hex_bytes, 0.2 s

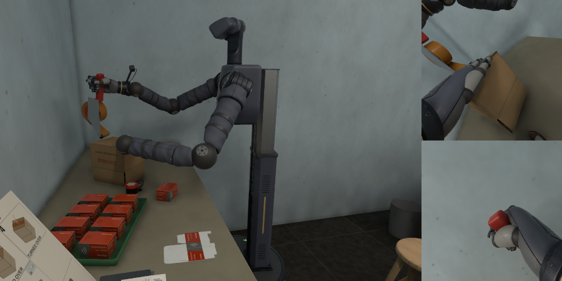R -539 62 1254, -45 5 -89, -86 -31 41, 0, tips 20 60 108, 20 40 77, 4 27 75, -8 25 74, -19 26 75. L -361 396 1210, -15 87 47, 23 50 -84, 29, tips 56 -104 74, 27 -143 97, 4 -153 102, -18 -145 98, -40 -123 85. Base. Camera 1320, 0 25 97, 100 -1 0

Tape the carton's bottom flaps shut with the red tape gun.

83371D7FC7E981E709FFF800800800800800800800800800800800800800800800800800800800800800DB68008008008008008007FF7ED7FB8027F27FA8017F47FA800800800
